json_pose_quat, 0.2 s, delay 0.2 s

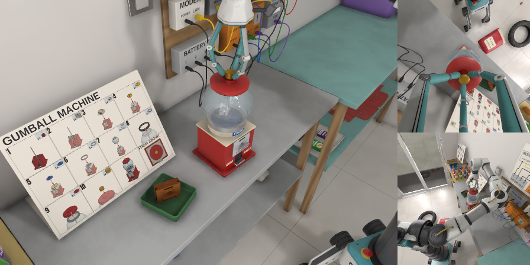R 572 -372 315, 0 0 -100, 79 62 0, 23, tips 0 -16 198, 16 8 199, -18 9 199. Base. Camera 913 324 802, -25 -69 -68, -94 33 0
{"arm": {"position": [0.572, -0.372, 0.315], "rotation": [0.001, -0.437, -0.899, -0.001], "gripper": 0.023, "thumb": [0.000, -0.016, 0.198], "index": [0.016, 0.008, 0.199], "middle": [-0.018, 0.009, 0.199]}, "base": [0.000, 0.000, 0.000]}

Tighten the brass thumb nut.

{"arm": {"position": [0.572, -0.372, 0.316], "rotation": [0.001, -0.439, -0.899, -0.001], "gripper": 0.034, "thumb": [0.000, -0.023, 0.198], "index": [0.021, 0.013, 0.199], "middle": [-0.024, 0.012, 0.199]}}
